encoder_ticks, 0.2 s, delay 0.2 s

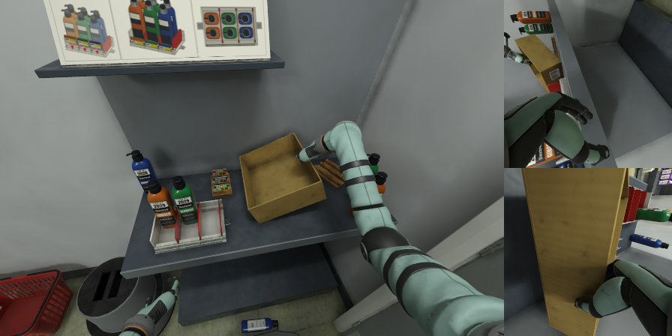R joints 41 26 9 81 71 -100 -82, 632 -326 991, 74 -29 -60, 0 90 -43, 0, tips 14 33 104, 20 44 105, 5 44 105. L joints 0 50 -55 126 -20 -56 28, 333 190 810, 67 36 -65, -49 87 -3, 45, tips 13 -10 104, 17 -68 106, 3 -69 105. Torso joints 298. Base. Head -11 38. Camera 114 -17 1434, 73 -15 -67, -19 -98 1
2518,2341,2152,2973,2851,914,1117,0,14,33,104,20,44,105,5,44,105,2050,2620,1425,3484,1824,1408,2365,45,13,-10,104,17,-68,106,3,-69,105,298,0,0,2048,1920,2478

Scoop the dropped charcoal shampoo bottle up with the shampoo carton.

2519,2345,2143,2991,2847,897,1134,0,16,55,93,16,30,98,4,35,101,2050,2621,1425,3484,1823,1409,2366,45,13,-10,104,17,-68,106,3,-68,105,298,0,0,2048,1921,2478
